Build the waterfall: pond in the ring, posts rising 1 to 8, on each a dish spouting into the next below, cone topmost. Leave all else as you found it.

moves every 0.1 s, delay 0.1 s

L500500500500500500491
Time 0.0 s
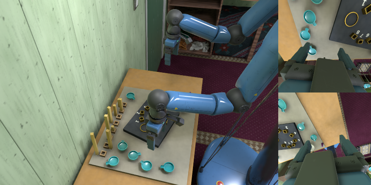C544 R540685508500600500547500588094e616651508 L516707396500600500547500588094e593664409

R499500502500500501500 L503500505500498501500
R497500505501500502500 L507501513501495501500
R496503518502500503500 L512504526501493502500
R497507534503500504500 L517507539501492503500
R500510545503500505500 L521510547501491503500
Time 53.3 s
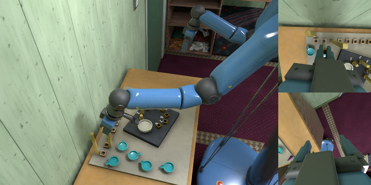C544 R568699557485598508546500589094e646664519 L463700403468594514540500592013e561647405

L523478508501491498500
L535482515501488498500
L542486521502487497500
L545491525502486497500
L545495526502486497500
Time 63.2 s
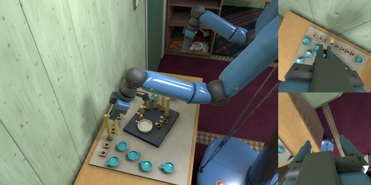C544 R568699557485598508546500589094e646664519 L473685410456590503499496600013e573655411

L544498525502506497500
L544498524502506497500
L545499523502506497500
L546500520502506497500
L548501517502507498500
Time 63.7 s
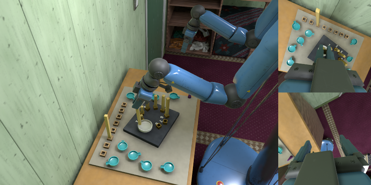C544 R568699557485598508546500589094e646664519 L496684424461591510510493599013e590663414

L548502514502507498500
L545504511502506497500
L540505509502506497500
L531505507501505497500
L521504505501504498500
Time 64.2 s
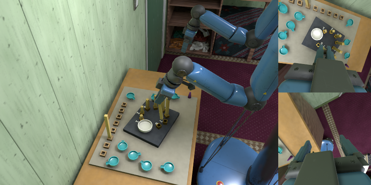C544 R568699557485598508546500589094e646664519 L520685431466592518521489597013e609667414

L511503503501503499500
hold
hold
hold
L498505499
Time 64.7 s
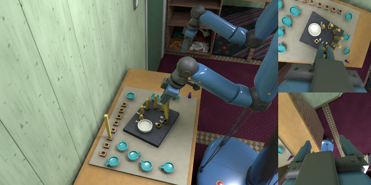C544 R568699557485598508546500589094e646664519 L524686432468593520524488596013e614667413

L496510498
L496509498
L496505498
L496503498
L498503498
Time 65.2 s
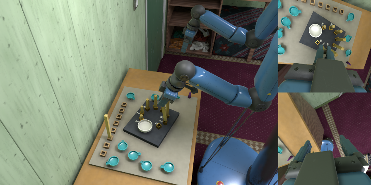C544 R568699557485598508546500589094e646664519 L522690431468593520524488596013e614667413

L504502501498500504500
L509503504495499509500
L512505507494500511500
L512505506495500509500
L507506503498500505500
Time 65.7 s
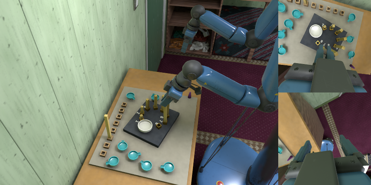C544 R568699557485598508546500589094e646664519 L525692434457589513525498597013e622667412

L503508501
hold
L500502500
hold
hold
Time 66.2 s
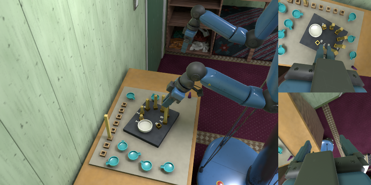C544 R568699557485598508546500589094e646664519 L526694434455588512524499597012e628667411

L500501500500500500510
hold
hold
hold
L500499500
L500494500
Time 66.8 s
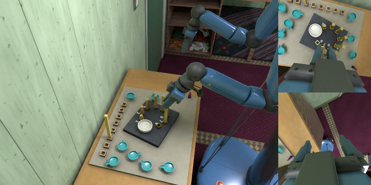C544 R568699557485598508546500589094e646664519 L526694434455588512524499597022e628667411

L500489500
L500485500
L498483500500500500507
L486482503
L472483504
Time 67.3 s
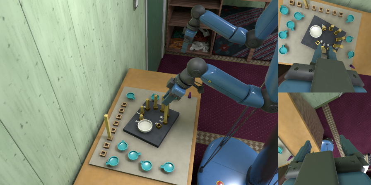C544 R568699557484598508546500589094e646664519 L526688434454588512524499597022e625667411

L459488498
L451494491
L448498486
L449501483499499500500
L450502483
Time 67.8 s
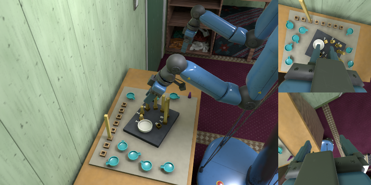C544 R567699557485598508546500589094e646664519 L504683431455588512525499597029e602666415

L449502484500498501500
L449502484
L449502485
L452502487500499500500
L457502488500498500500
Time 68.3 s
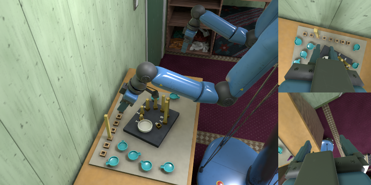C544 R568699557484598508546500589094e646664519 L476684421455588511522500597029e579658413

L467502490
L478501492499499501500
L490500496
hold
hold
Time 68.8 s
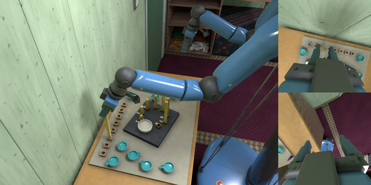C544 R567699557485598508546500589094e646664519 L460685415454588509520500598029e565651412

hold
L500506501500502500500
L500513500500503500500
L501517500500502500500
L501518500
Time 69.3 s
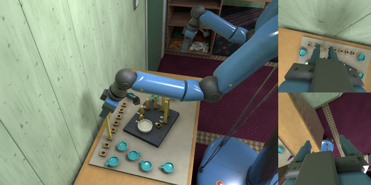C544 R568699557485598508546500589094e646664519 L461688416454588510523500597029e566651412

L500513500
L500507500
L500503500
hold
hold
